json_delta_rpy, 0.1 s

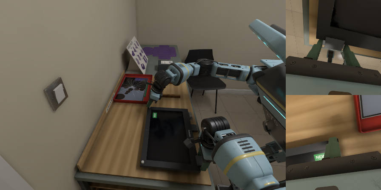R 728 -180 75, 37 -1 -93, -1 -100 1, 0. L 473 156 55, 0 0 -100, -2 -100 0, 58. Base. Camera 679 534 656, 9 -81 -57, -99 -10 -2

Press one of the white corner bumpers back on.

{"left": {"position": {"x": -0.4, "y": -0.1, "z": 0.5}, "grip": 0.55}}
